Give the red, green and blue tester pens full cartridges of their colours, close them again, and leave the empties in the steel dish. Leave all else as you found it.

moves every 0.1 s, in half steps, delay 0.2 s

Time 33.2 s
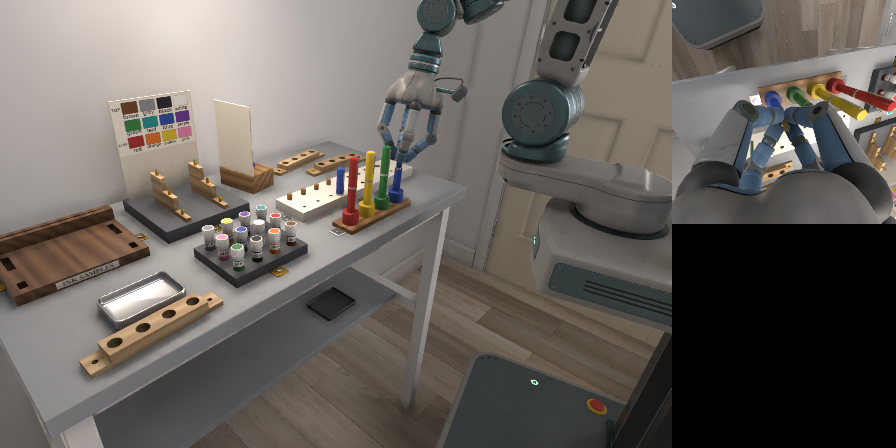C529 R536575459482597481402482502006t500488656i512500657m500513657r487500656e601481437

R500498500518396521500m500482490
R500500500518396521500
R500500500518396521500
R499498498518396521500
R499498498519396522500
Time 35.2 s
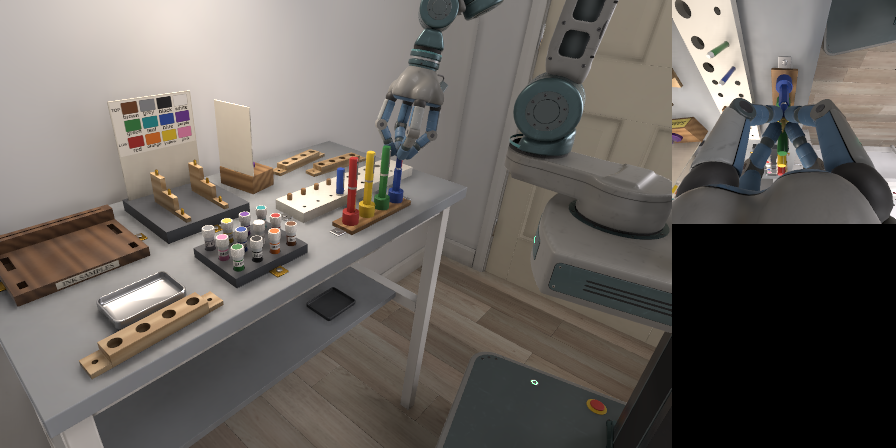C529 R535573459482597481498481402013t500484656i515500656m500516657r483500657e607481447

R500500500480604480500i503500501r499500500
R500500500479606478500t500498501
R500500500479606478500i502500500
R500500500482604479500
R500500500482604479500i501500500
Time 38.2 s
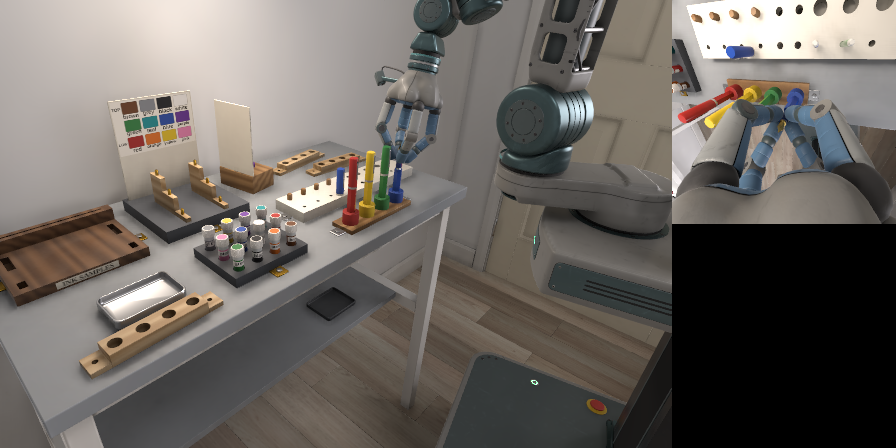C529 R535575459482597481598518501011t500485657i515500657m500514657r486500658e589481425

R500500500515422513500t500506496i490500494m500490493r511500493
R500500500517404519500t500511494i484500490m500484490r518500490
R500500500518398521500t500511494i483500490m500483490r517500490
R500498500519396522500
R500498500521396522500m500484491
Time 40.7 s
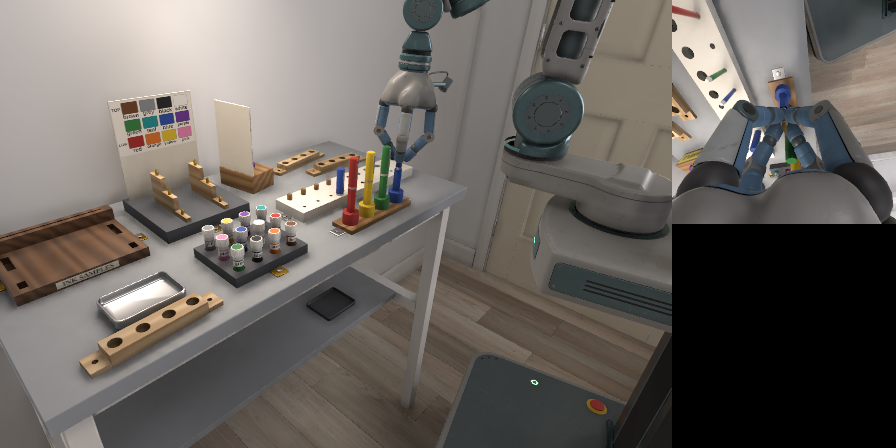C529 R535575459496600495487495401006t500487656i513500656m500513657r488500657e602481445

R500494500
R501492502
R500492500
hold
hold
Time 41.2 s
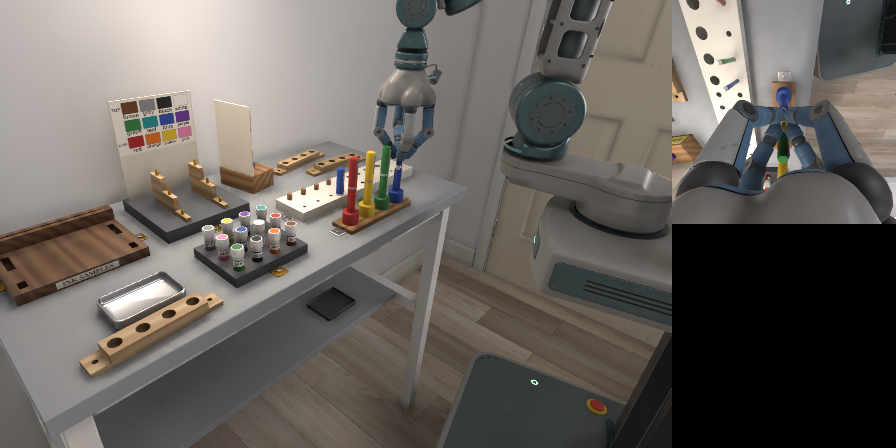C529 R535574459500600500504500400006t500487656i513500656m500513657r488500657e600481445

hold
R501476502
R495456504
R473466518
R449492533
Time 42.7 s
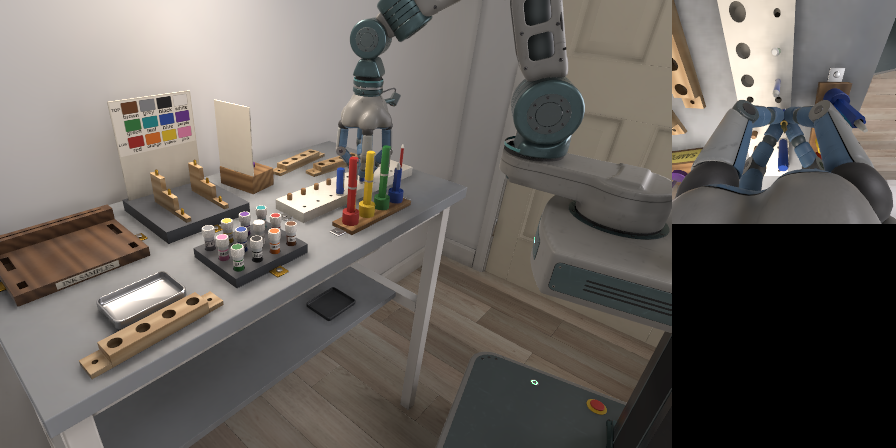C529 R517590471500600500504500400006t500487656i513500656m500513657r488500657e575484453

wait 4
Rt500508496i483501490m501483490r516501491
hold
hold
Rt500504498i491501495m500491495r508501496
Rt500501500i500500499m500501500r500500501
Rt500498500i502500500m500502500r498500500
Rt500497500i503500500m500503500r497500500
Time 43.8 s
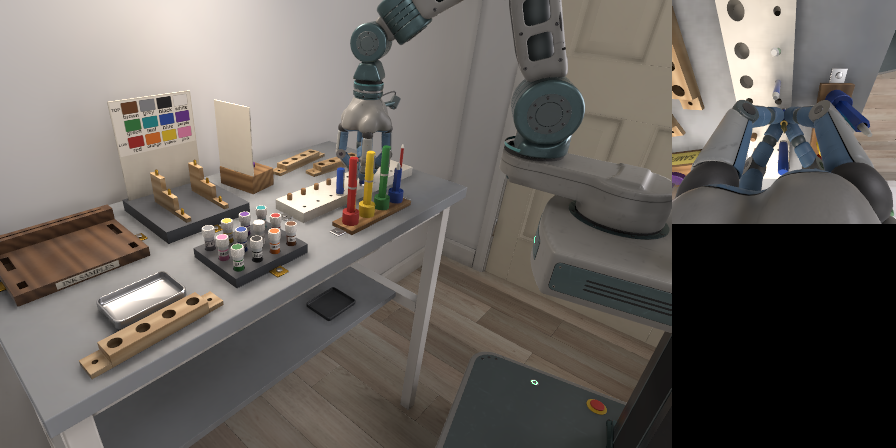C529 R517590471500600500504500400007t500487656i513500657m500513657r487500657e575484453

hold
hold
R500488500t500499500i501500500m500502500r497500500
R500466500t500498501i502500501r497500500
R502444499m500502501
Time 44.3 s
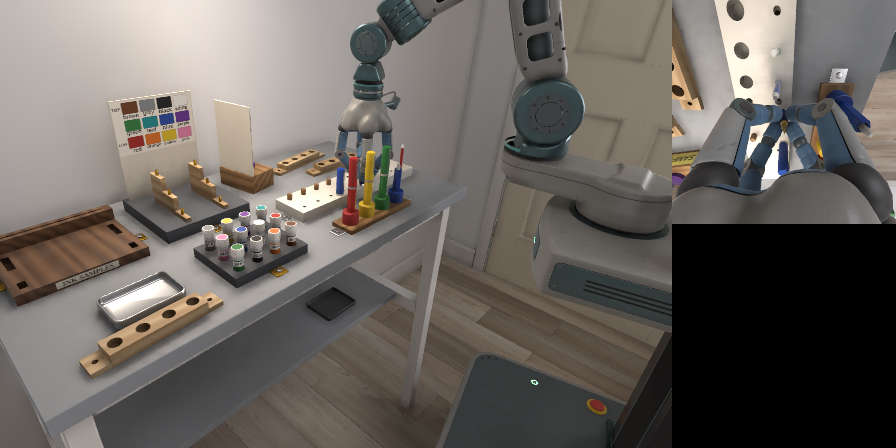C529 R517590471500600500504500400013t500484656i516500657m500516657r484500657e575484453

R506428495t500498501
R522430486r499500500
R545444469i501500500m500501500
R561458460
R565464458e575496467
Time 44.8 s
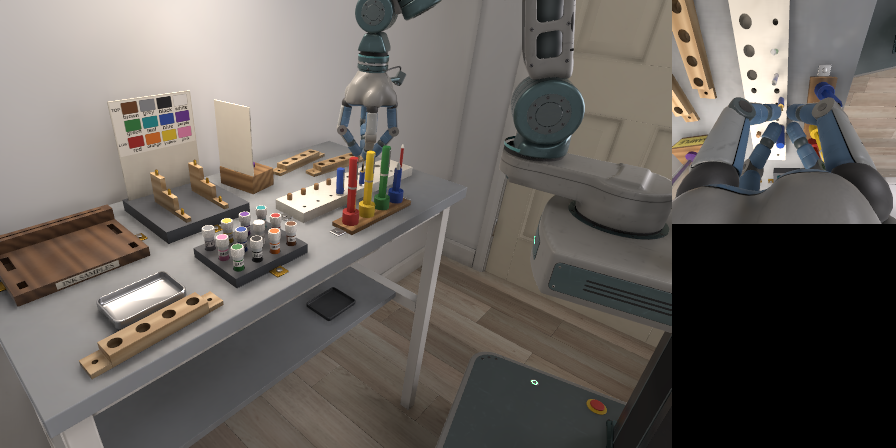C529 R521574468499600500504500400018t500481657i518500657m500518658r481500657e588481449

R554486465
R537522475
R520546487
R508548494
R503538497
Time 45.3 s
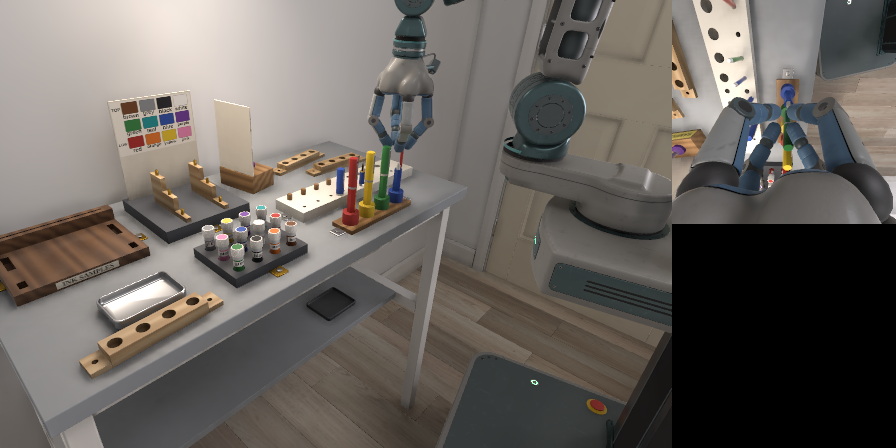C529 R535572460499600500504500400019t500481657i519500657m500519658r481500657e600481444

R500528500
R500518500
hold
hold
hold
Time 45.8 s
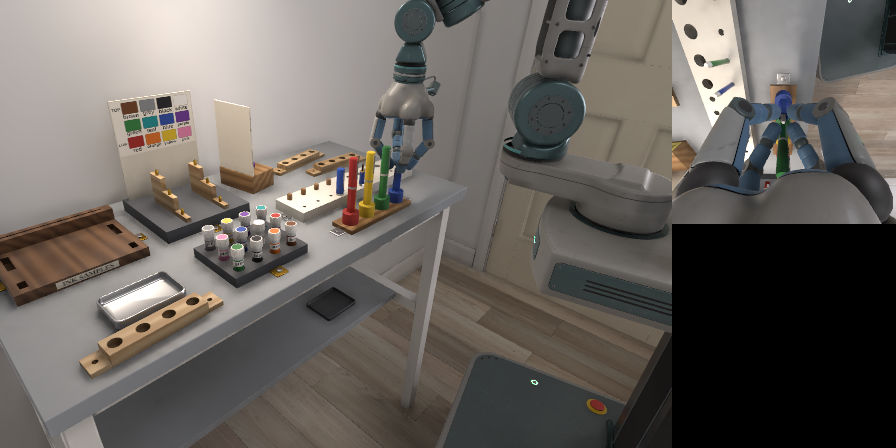C529 R535580459500600500504500400019t500481657i519500657m500519658r481500657e597481445

Rt500505500i495500500m500495500r505500500
hold
Rt500505500i495500500m500495500r505500500
Rt500505500i495500500m500495500r505500500
Rt500505500i495500500m500495500r505500500
Rt500501500i495500500m500495500r501500500
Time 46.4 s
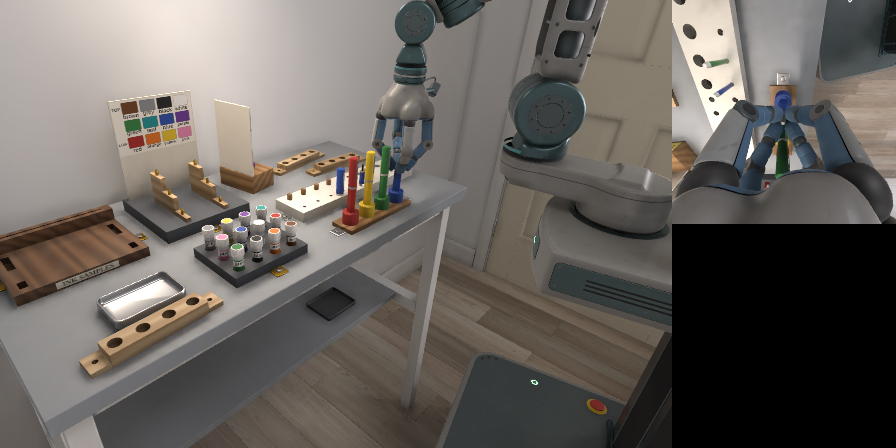C529 R535580459500600500504500400009t500487658i514500657m500514658r486500657e597481445

Ri494500499m500494499
R500502500t500503499i497500499m500497499r503500499
Rt500510495i489500493m500488493r514500493
Rt500516491i479500486m500479486r523500486
Rt500519488i474500482m500473481r528500481
hold
Rr527500482
hold
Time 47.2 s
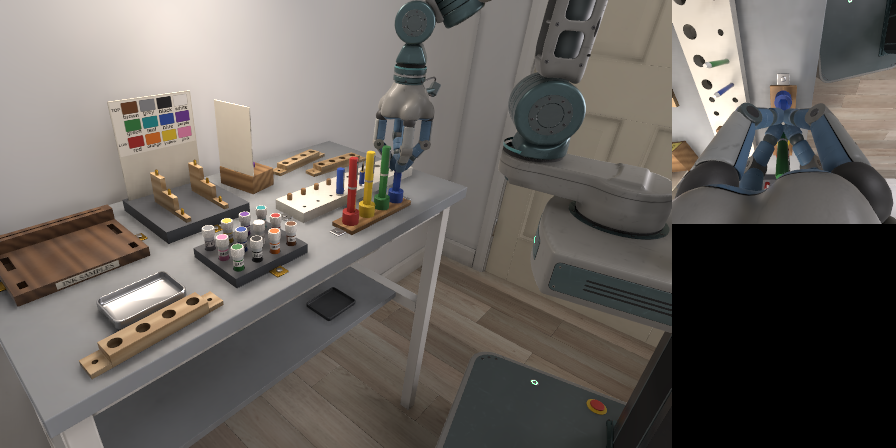C529 R535580459500600500504500400001t500490657i509500657m500510657r489500657e597481445

hold
R498498501
R498494501
R500488500
R500484500
R500480500
R500478500
R500472500
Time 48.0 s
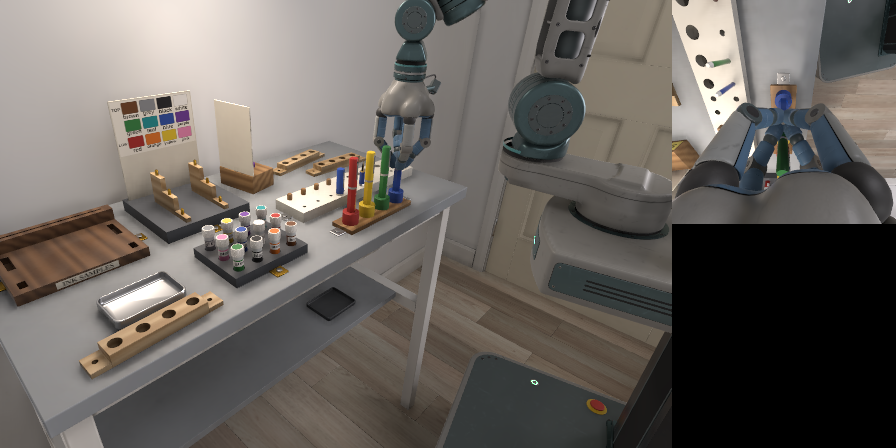C529 R535578459500600500504500400001t500490657i509500657m500510657r489500657e598481445

R500474500
R500484500
R500492500t500517490i476499484m499474482
hold
hold
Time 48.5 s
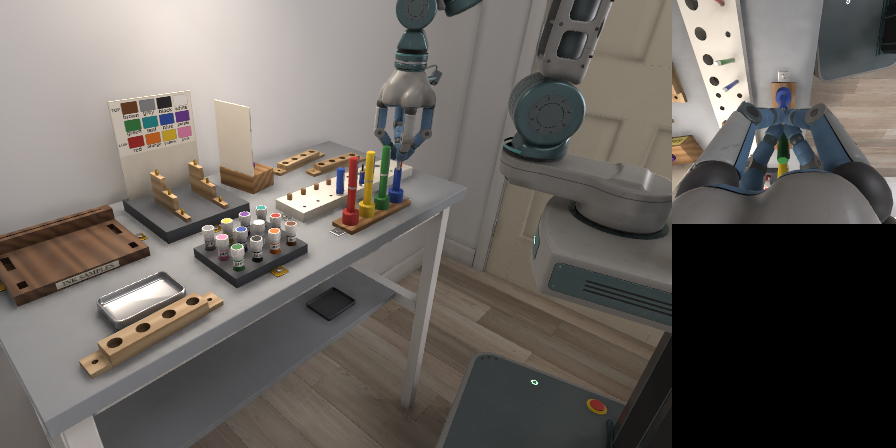C529 R535574459500600500504500400001t500490657i509500657m500510657r489500657e600481444

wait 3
R500468500
R500444500
R502438499m499474482r528499482
R502446499m499474482r528499482
R500444500m499474482r528499482
R499440498m499474482r527499482
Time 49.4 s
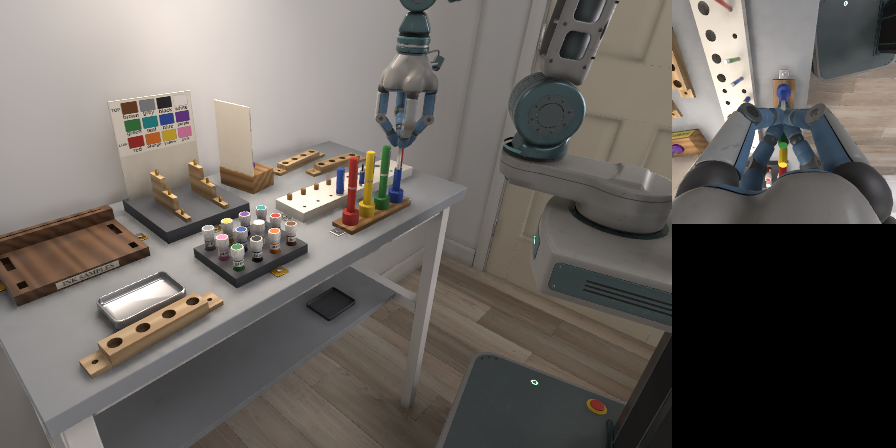C529 R535564459499600500504500400001t500490657i509500657m500510657r489500658e604481443

R486436489498508501500i477499485m499474482r527499482
R469426474493516503500i477499485m499474482r528499482
R444448453486530508500i477499484m499474481r528499481
R421482436482542513500i477499484m498474481r528499481
R408506421475550513500i477499485m498474482r528499482
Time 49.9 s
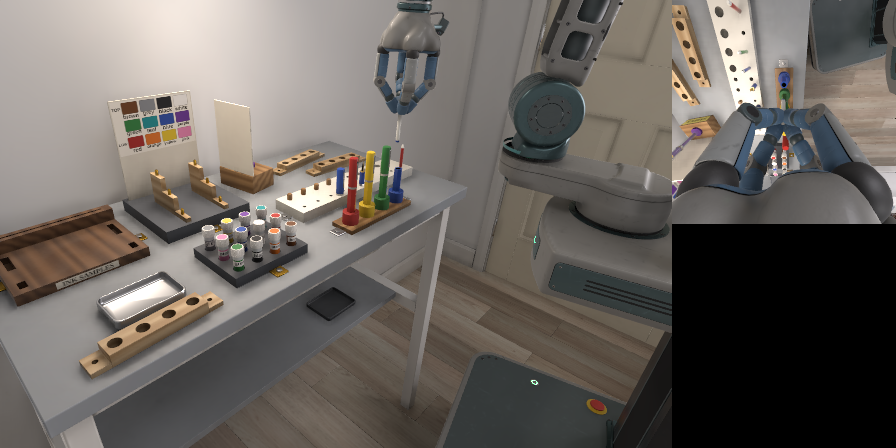C529 R532548456498600498498498400001t500490657i509500657m500510657r489500658e604481442

R401514415471552513500i477499485m498474482r528499481
R399518411467552510500i477499485m498474482r528499481
R399520411466552508500i477499485m498474482r528499481
R397518412466552506500i477499485m498474482r528499481
R397518412464552507500i477499485m498474482r528499481
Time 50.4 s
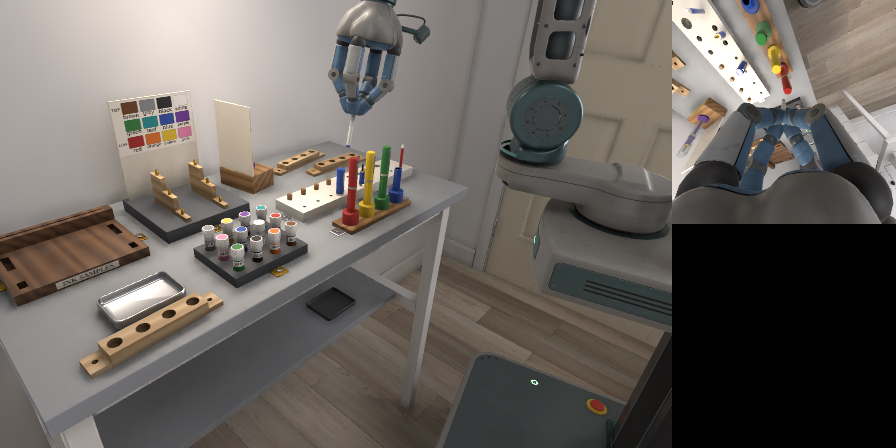C529 R505548433481596479453473416001t500490657i509500657m500509657r489500658e584481440

R397518412461552506500t499517490i477499485m498474482r528499481
R397518412460550503500t499517490i477499485m498474482r528499481
R397518412459548501500t499517490i477499485m498474482r528499481
R397520412458546499500t499517490i477499485m498474482r528499481
R400524413457542497500t499517490i477499485m498474482r528499481
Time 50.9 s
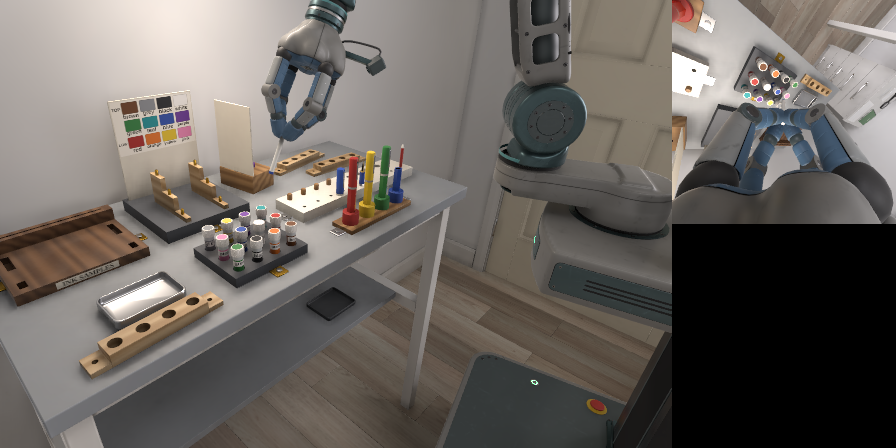C529 R477552408465585461424450459001t500490657i509500657m500509657r489500658e566485435

R401534415457538497500t499517490i477499485m498474482r528499481
R405552420463532497500t499517490i477499485m498474482r528499481
R413568427472524497500t499517490i477499485m498474482r528499481
R430580441482514499500t499517490i477499485m498474482r528499481
R449584455492506501500t499517490i477498485m498474482r528499481
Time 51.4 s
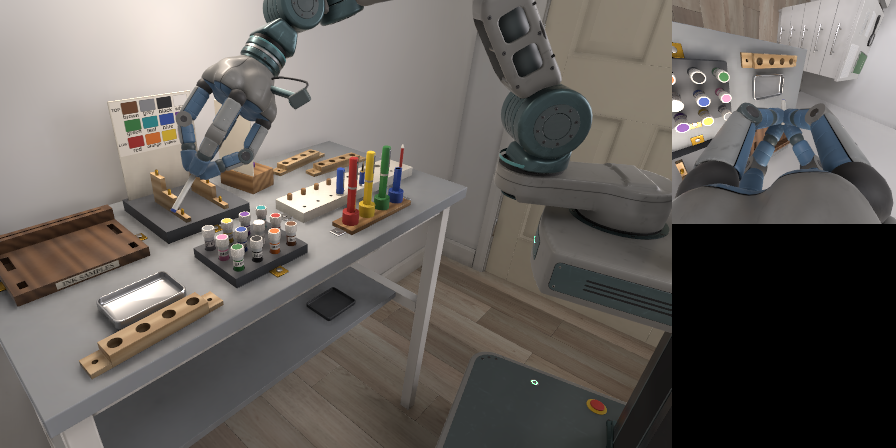C529 R453559387454572449415447502001t500490657i509500657m500509657r489500658e549493429

R465572470t499517490i477498485m498474482r528499481
R475556478t499517490i477498485m498474482r528498481
R486532489t499517490i477498485m498474482r528498481
R496512495t499517490i478498485m498474482r528498481
Rt499517490i478498485m497474481r528498480
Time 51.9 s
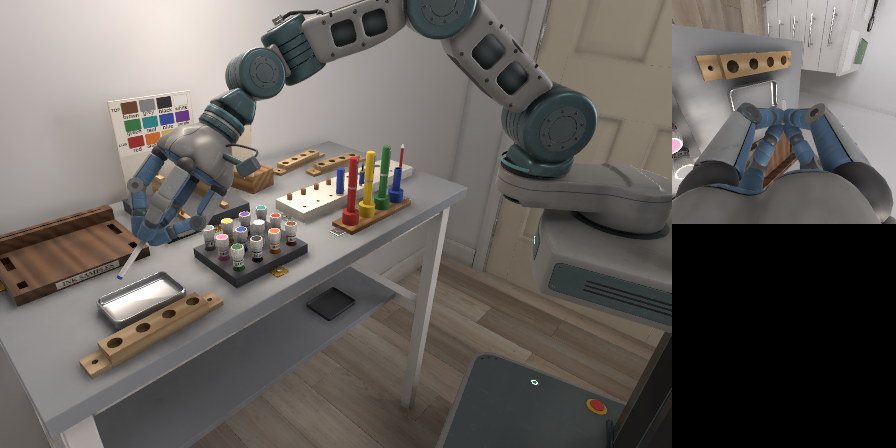C529 R440578376451569446415449512001t500490657i509500657m500509657r489500658e535506423

Rt499517490i478498485m497474481r528498480
Rt499517490i478498485m497474481r528498480
Rt499517490i478498485m497474482r528498481
Rt499517490i478498485m497474482r528498481
Rt499517490i478498486m497474482r528498481
R501502502t499517490i478498486m497474482r528498481
R501520502t499517490i478498485m497474482r528498480
R501540502t499517490i478498485m497474482r528498480
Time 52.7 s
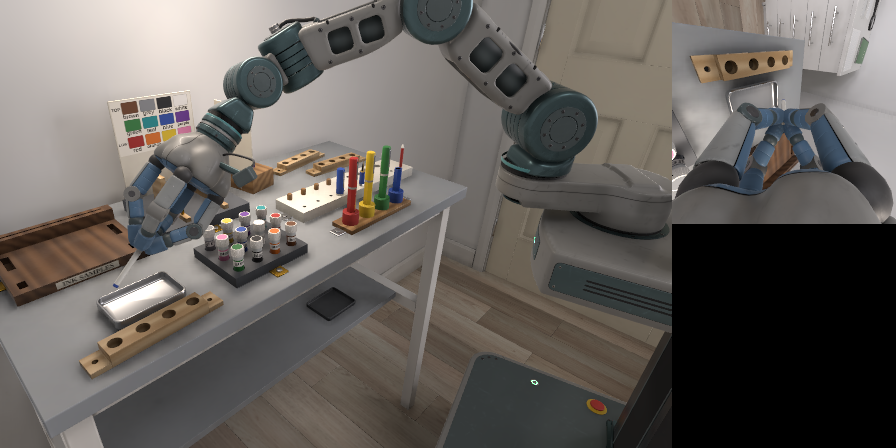C529 R439579375451568446415448512001t500490657i509500657m500509657r489500657e534507423

R498546501t499517490i478498485m497474482r528498480
R500540500t499517490i478498485m497474482r528498480
R501524502t499517490i478498486m497474482r528498481
Rt499517490i478498486m497474482r528498481
R501500502500502500500t499517490i478498485m497474482r528498480
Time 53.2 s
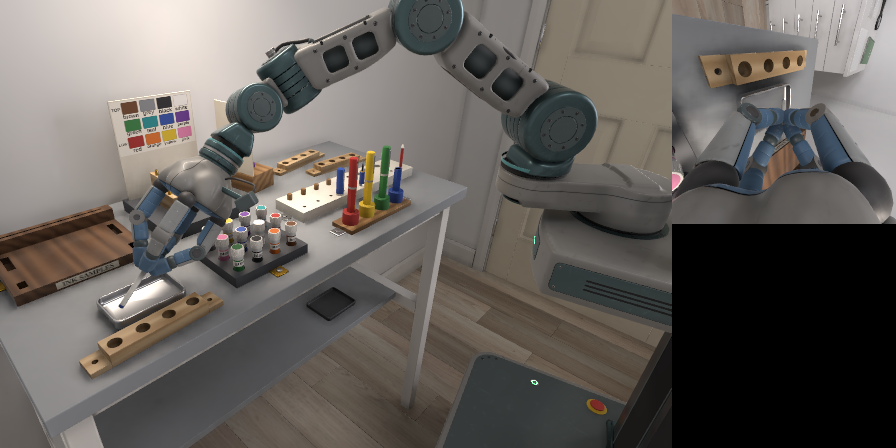C529 R439589375451568446415448512001t500490657i509500657m500509657r489500657e532511423

R500500500t499517490i478498485m497474482r528498480
Rt499517490i478498485m497474482r528498480
Rt499514492i482498489m498479486r523498485
Rt500505497i493499496m499492495r509499495
Rt500499500i501500500m500501500r499500500
Rt500497500i503500500m500503500r497500500
Rt500496500i505500500m500504500r496500500
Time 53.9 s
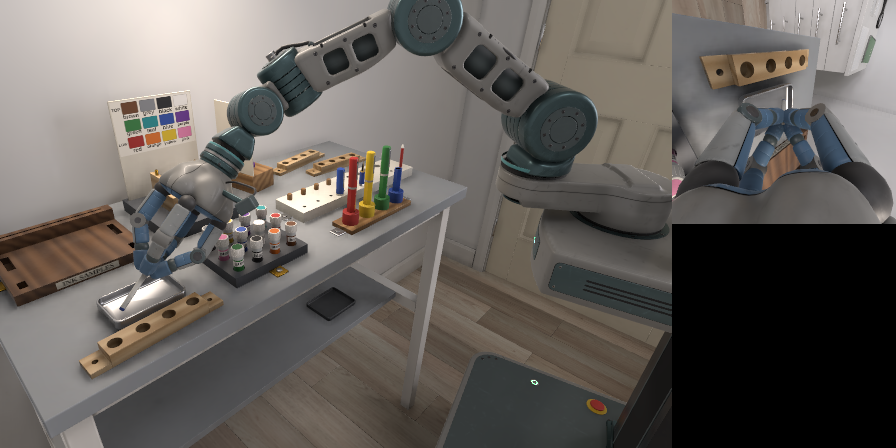C529 R439589375450568446415448513002t500489657i509500657m500510657r488500657e531511422

Rt500490500i511500500m500510500r490500500
Rr492500500
Rt500495500i506500500m500506500r495500500
hold
hold
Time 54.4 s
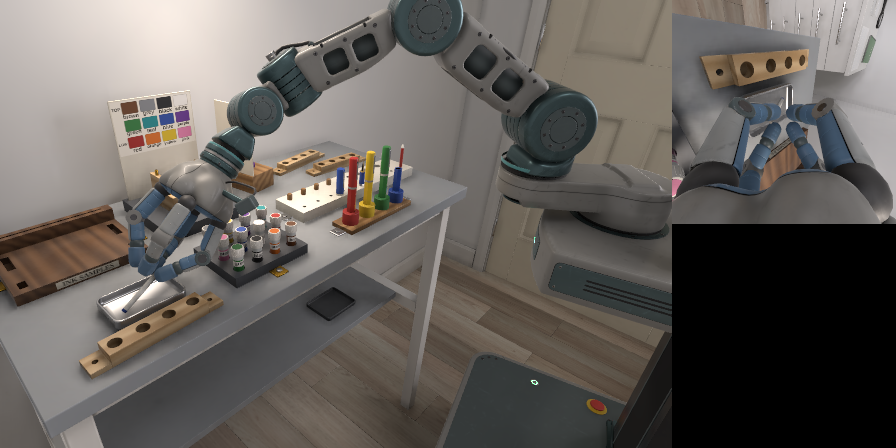C529 R439589375450568446415448513023t500479657i520500657m500520658r479500658e531511422

R500496500
R500478500
R500452500
R501428502
R503410503500498500500
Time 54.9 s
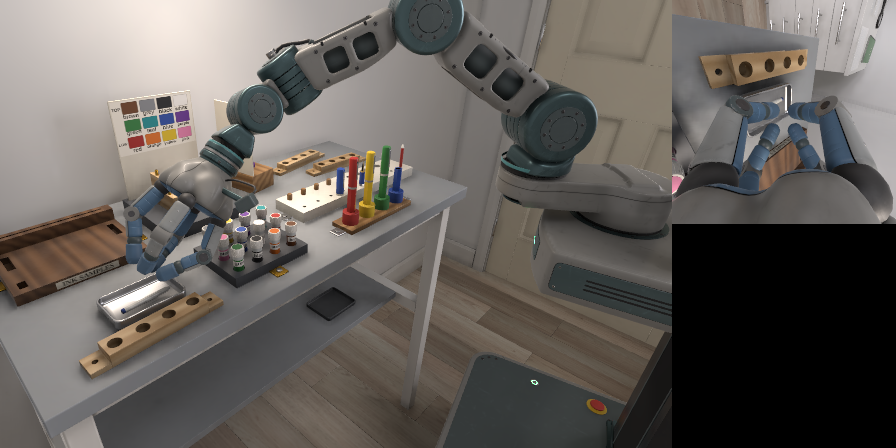C529 R439587375450568446415448513024t500478657i521500657m500521657r478500658e532510422

R514398518507494501500
R529394535514490502500
R550416559521480504500
R566448580530472504500
R575476596535468504500
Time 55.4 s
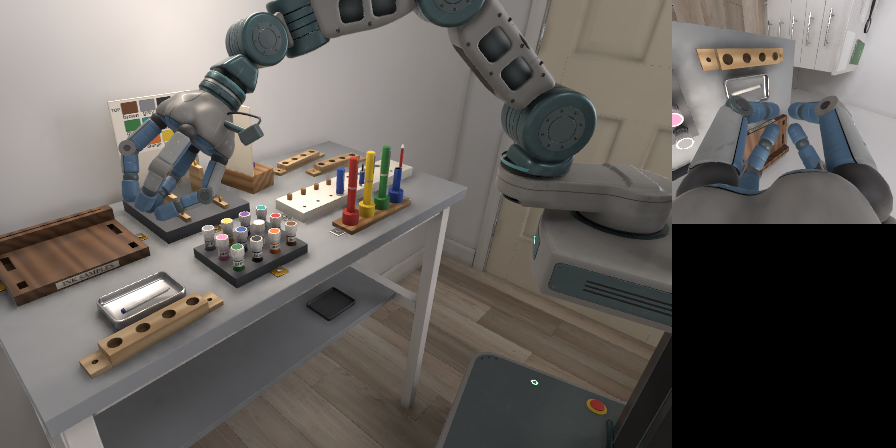C529 R442563379451570448416447507024t500478657i521500657m500521657r478500658e540500425

R581492598534466502500
R583502599533464501500
R581504600533464501500
R583502599533462501500
R583502599532460499500
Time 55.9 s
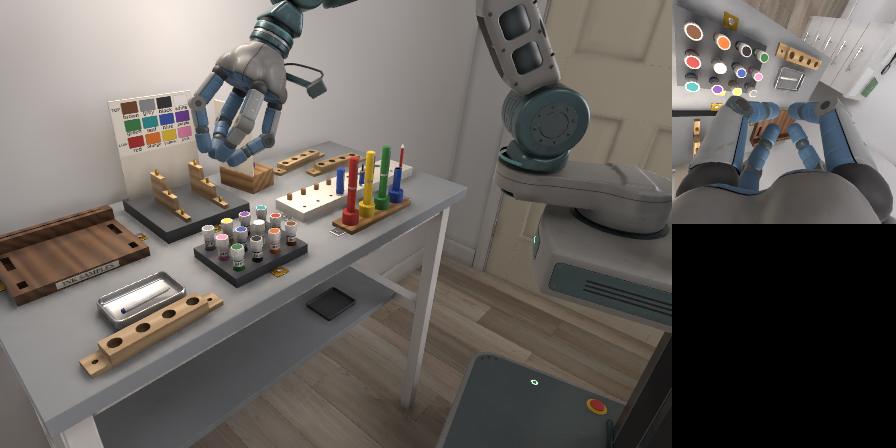C529 R462556404462582458422447467024t500478657i521500657m500521657r478500658e555490435

R581504600531460495500
R581504600530460493500
R581504600528458494500
R583502599528458494500
R581502600527458492500
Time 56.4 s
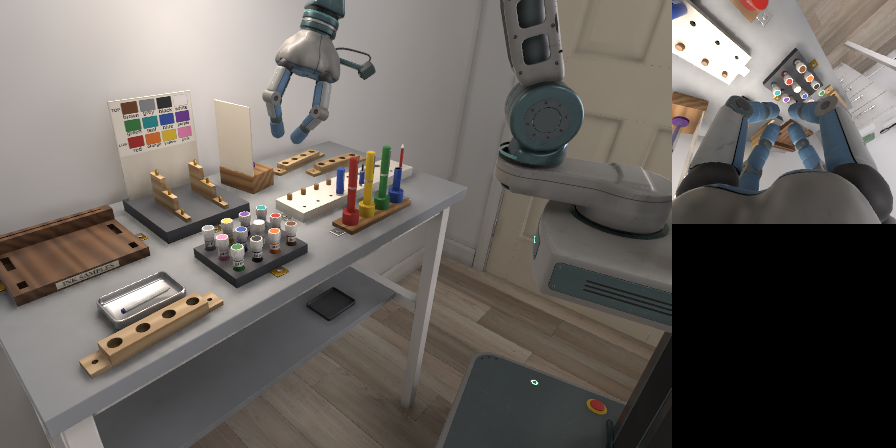C529 R484557432474593472441462429024t500478657i521500657m500521657r478500658e569484444

R581502598526458489500
R581504598523456488500
R581504598521456488500
R579508594521458488500
R574514588518462487500
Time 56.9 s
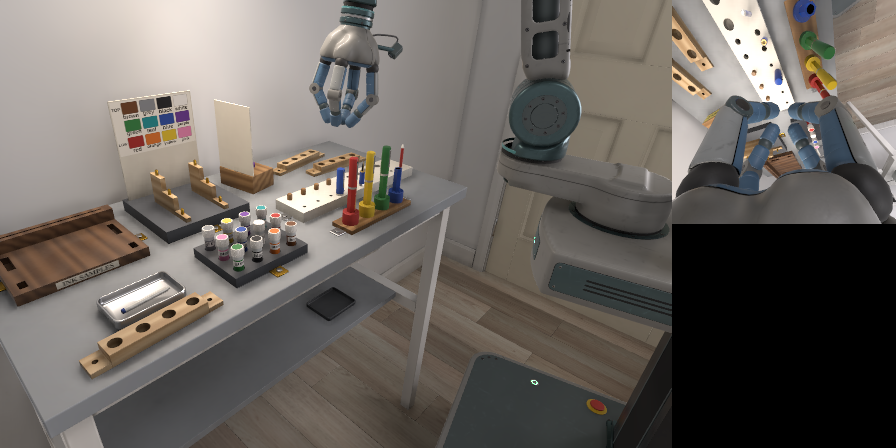C529 R508557462490599489477486404024t500478657i521500657m500521657r478500658e584482450

R556540567515470489500
R537566545509480491500
R519570522506490495500
R506556508
R501532502502498499500
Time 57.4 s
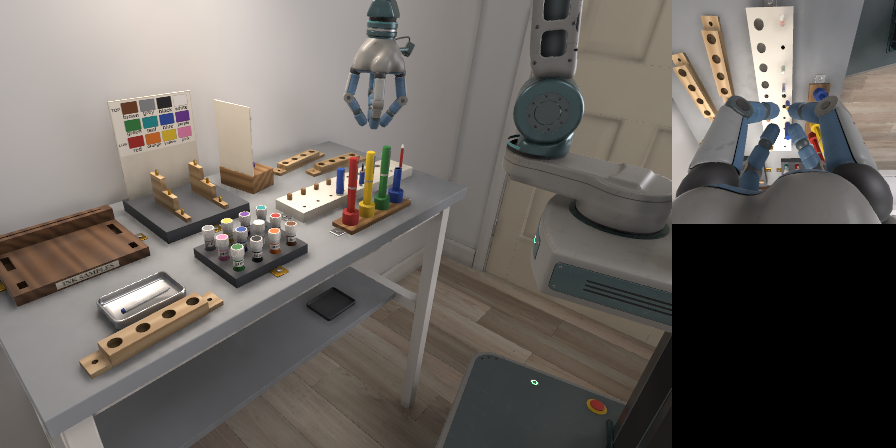C529 R523567480499600499503499400024t500478657i521500657m500521657r478500658e587482454

R500512500
hold
hold
hold
hold
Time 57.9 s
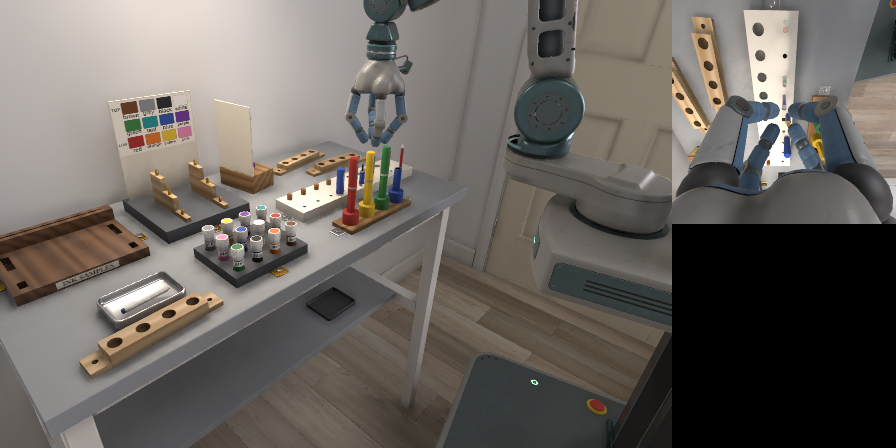C529 R524573480500600500504500400024t500478657i521500657m500521657r478500658e586482455

hold
R500518500
R500538500
R500542500
R502538499
R502530499
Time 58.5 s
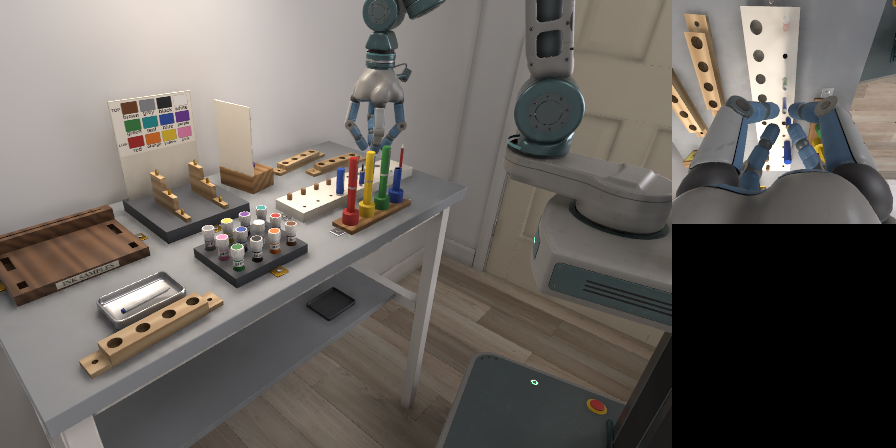C529 R523579480500600500504500400024t500478657i521500657m500521657r478500658e583483456

R500522500
R500510500
hold
hold
hold
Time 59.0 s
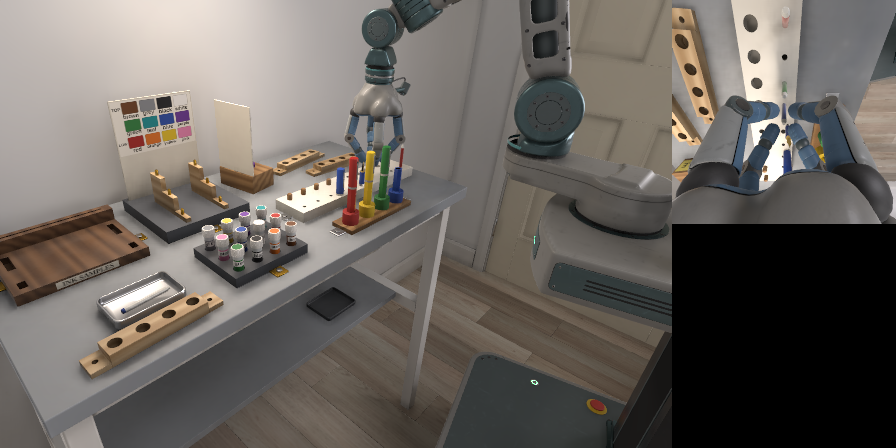C529 R524584480500600500504500400024t500478657i521500657m500521657r478500658e582483456

Rt500505500i496500500m500495500r506500500
hold
Rt500505500i496500500m500495500r506500500
Rt500505500i496500500m500495500r506500499
Rt500505500i496500500m500495500r506500500
Rt500505500i496500500m500495500r505500500
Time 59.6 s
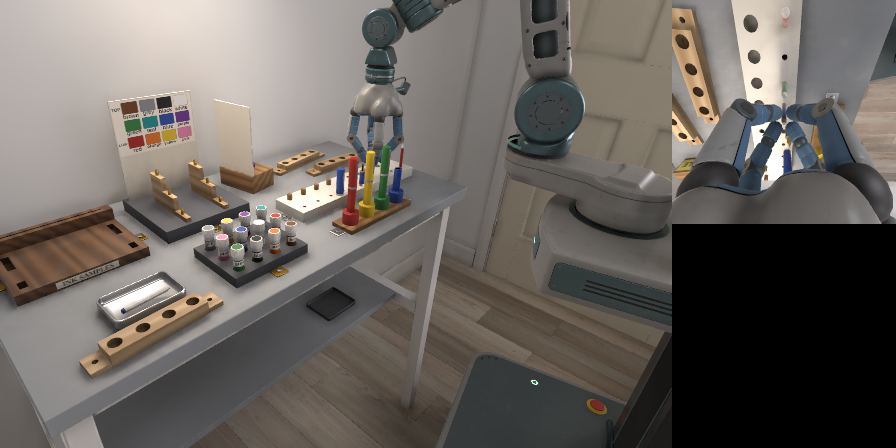C529 R524584480500600500504500400012t500485658i517500657m500516658r485500658e582483456

Rt500505500i495500500m500495500r505500500
Rt500506500m500494500r506500500
Rt500502499i499500500m500498499r502500499
Rt500506496i492500495m500490494r509500494
Rt500511493i484500490m500482489r517500489
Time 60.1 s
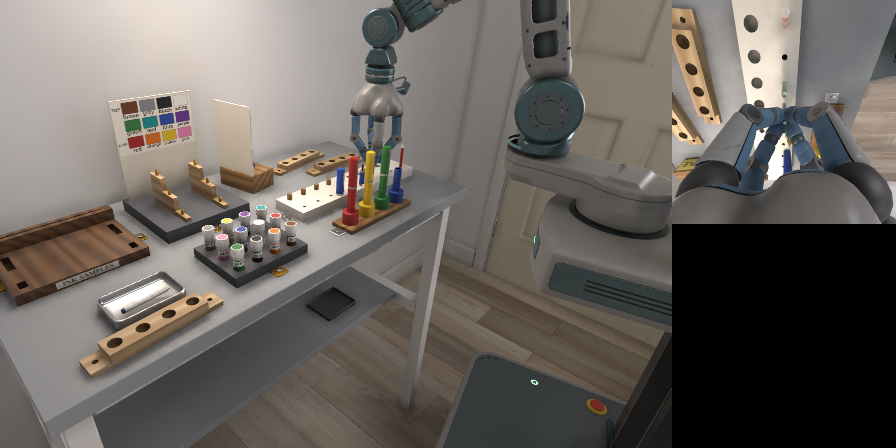C529 R524584480500600500504500400004t500489659i513500658m500512659r490500659e582483456

Rt500515491i479500487m500477486r522500486
Rt500514492m500478486r520500487
Rt500513492
hold
Rr519500488
hold
R500498500
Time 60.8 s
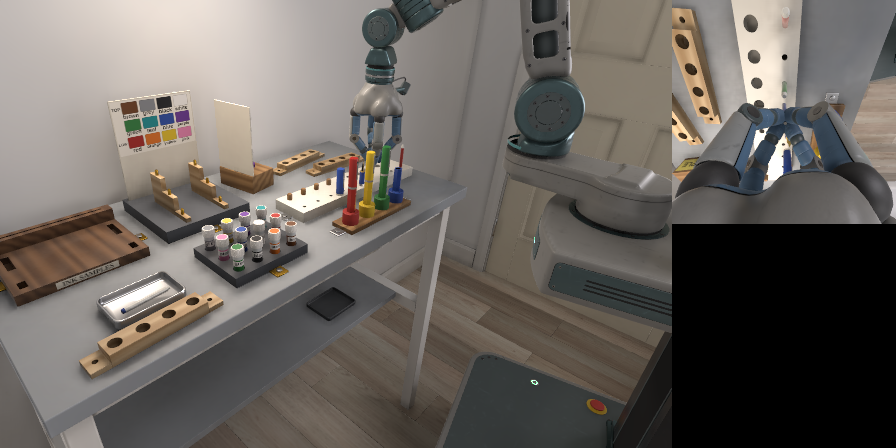C529 R524584480500600500504500400001t500491657i512500657m500511658r491500657e582483456

R500484500
R500468500
R500464500
R500464500
R500448500
R502430499
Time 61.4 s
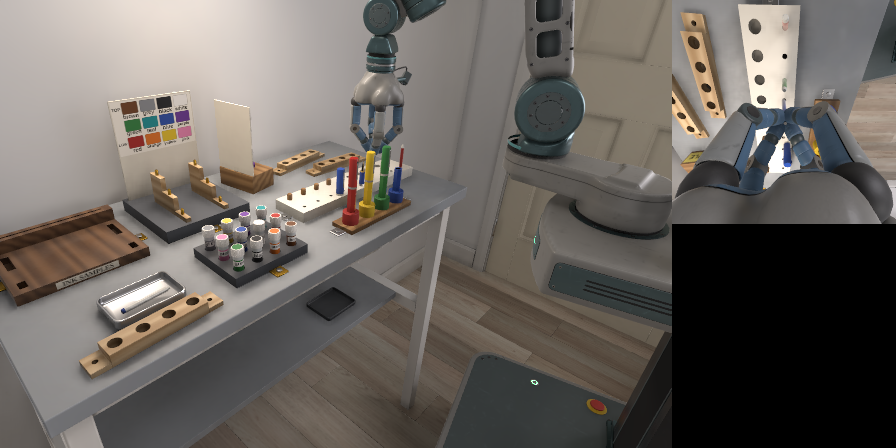C529 R524578480500600500504500400001t500491657i512500657m500511658r491500657e584482455

R508424488
R514432472
R527458448e539494465
R539486430
R539500426
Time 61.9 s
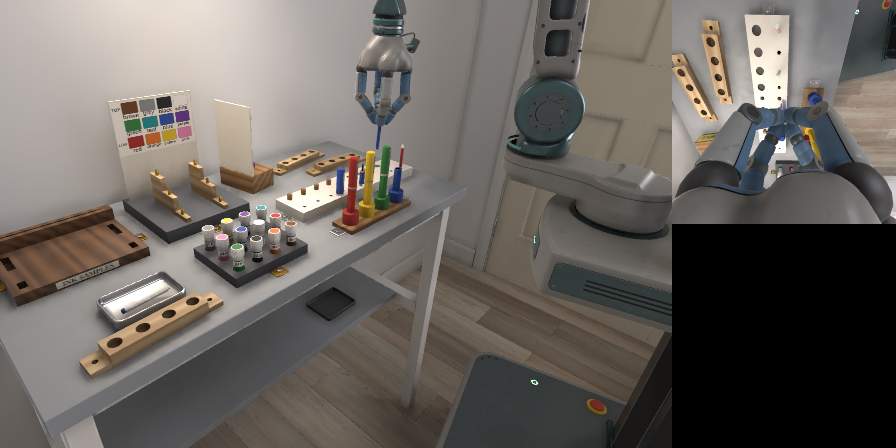C529 R527560474499600500504500400001t500491657i512500657m500511658r491500657e594481449

R535502436
R524512456
R514520476
R505516491
hold
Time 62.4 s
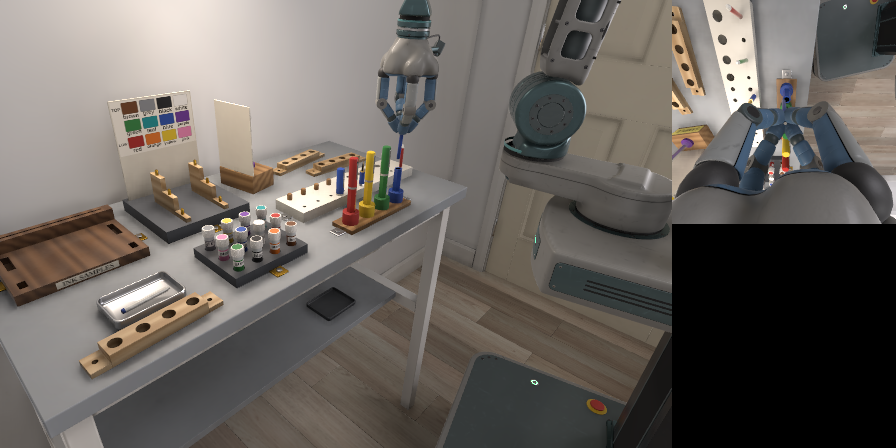C529 R535561460500600501504501400001t500491657i512500657m500511658r491500657e604481444

Rt500512493m501478486
Ri479501487m501478486
Rm501478486r518501489
Rm501478486
Rm501478486
Ri479501487m502478486r518501489
Ri479501487m502478486r518501489
Ri479501487m502478486r518501489
Ri479501487m502478486r518501489
Ri479501487m502478486r518501489
R500502500i479501487m502478486r518501489
R498510496i479501487m502478486r518501489
R498518495i479501487m502478486r518501489
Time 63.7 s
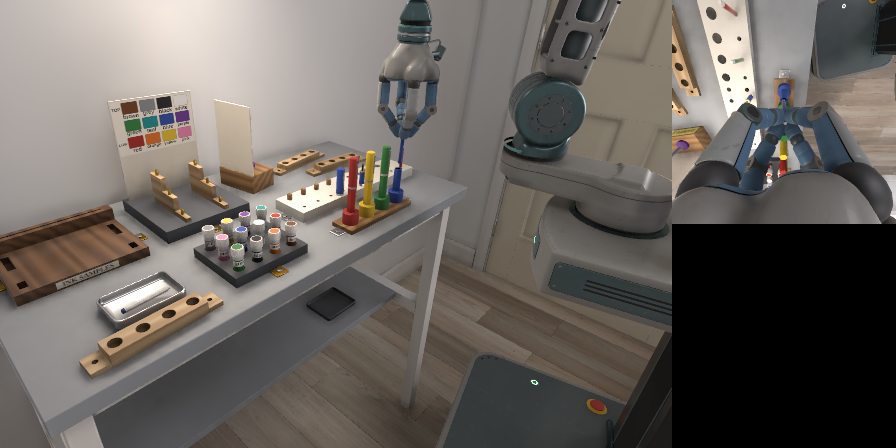C529 R535563460500600500504500400001t500491657i512500657m500511658r491500657e604481444

R498520496i479501487m502478486r518501489
R500522500t501512493i479501487m502478485r518501489
R500530500t501512493i479501487m502478485r518501489
R501540502t501512493i479501487m502478486r518501489
R501544502t501512493i479501487m502478486r518501489
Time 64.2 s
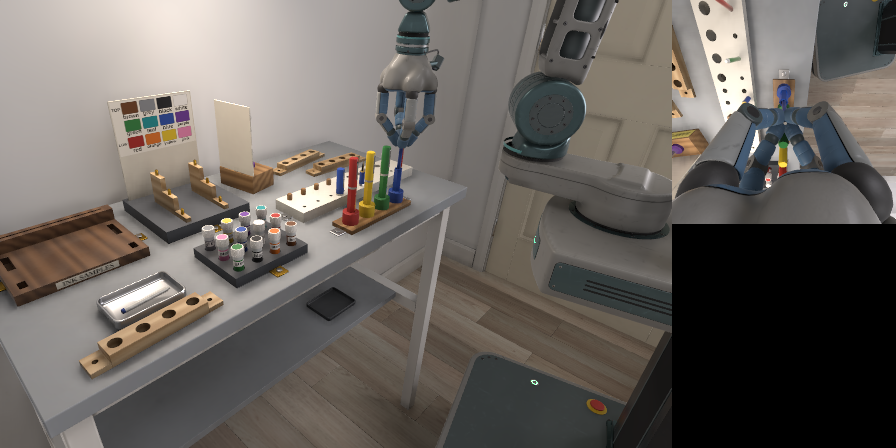C529 R535569459500600500504500400001t500491657i512500657m500510657r491500657e602481444

R501546502t501512493i479501487m502478486r518501489
R503540501t501512493i479501487m502478486r518501489
R503530501i479501487m502478486r518501489
R503518501i479501487m502478486r518501489
Ri479501487m502478486r518501489
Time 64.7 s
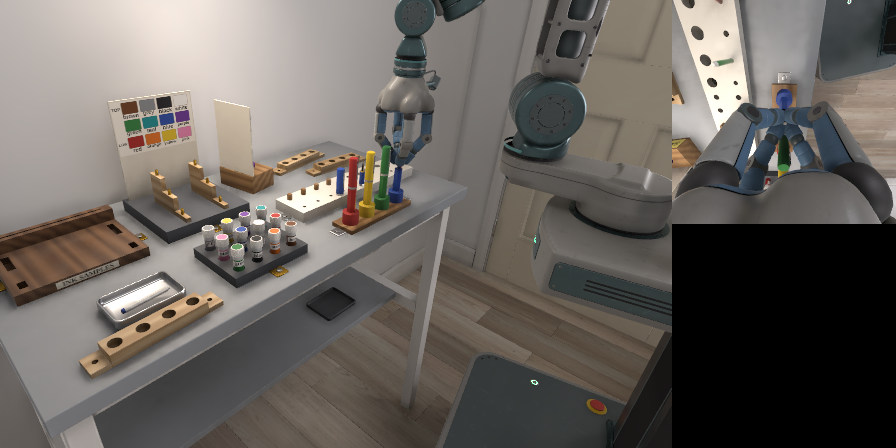C529 R535577459500600500504500400001t500490657i512500657m500510657r491500657e598481445

R500506500i479501487m502478486r518501489
Ri479501487m502478486r518501489
Rt501509495i484501490m502483490r514501492
Rt500503498i494500497m501494497r505500497
Rt500499500i501500500m500501500r499500500
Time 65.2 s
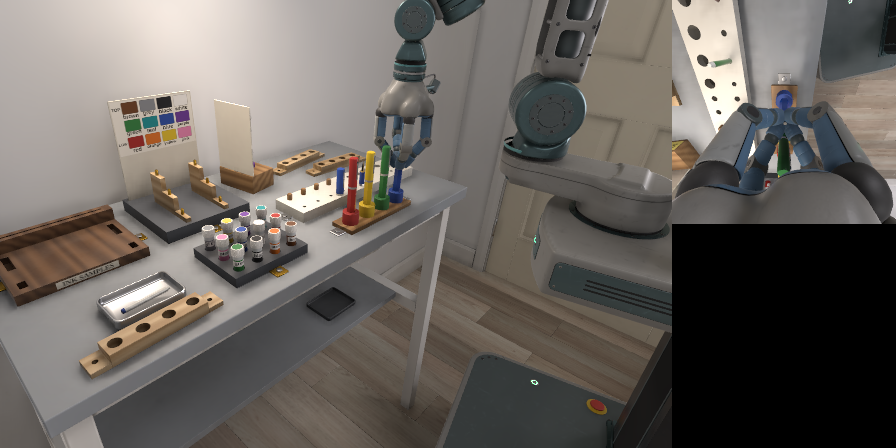C529 R535579459500600500504500400003t500490657i512500657m500511657r491500657e598481445

Rt500497500i503500500m500503500r497500500
Rt500495500i505500500m500505500r495500500
hold
Ri501500500r496500500
R500498500r497500500
R500496500t500499500
R500490500i500500501
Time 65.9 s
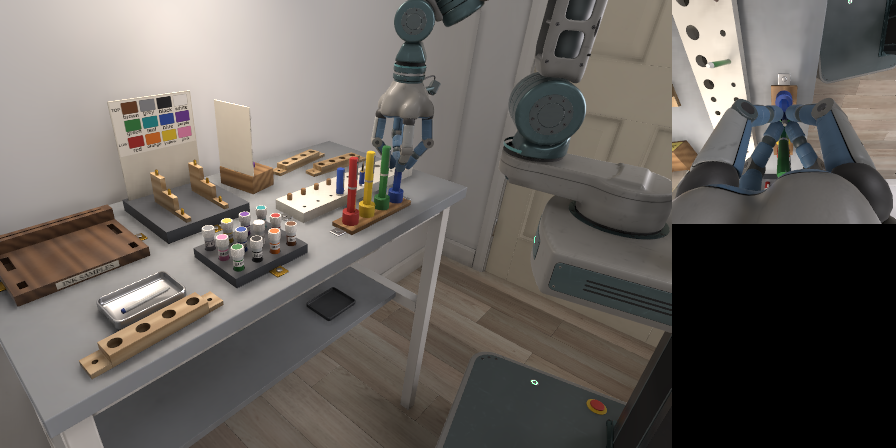C529 R535579459500600500504500400013t500484657i517500657m500516657r485500657e597481445

R500484500
R500488500
hold
hold
Rt500504500i494500499m500495500r504500500
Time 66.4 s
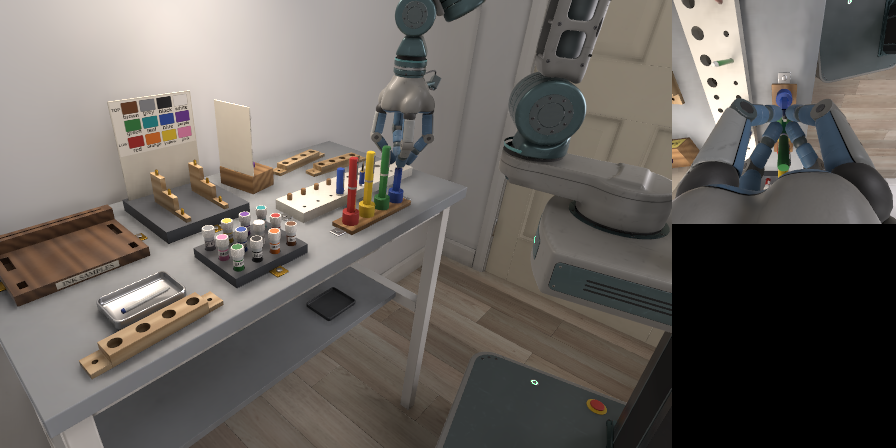C529 R535577459500600500504500400014t500484657i517500658m500516657r484500657e599481445

hold
Rt500504500i494500500m500495500r504500500
Rt500504500i495500500m500495500r505500500
Rt500504500i501500500m500494500r505500500
Rt500505500i501500499m500494499r505500500
Rt500506500m500498499r507500499
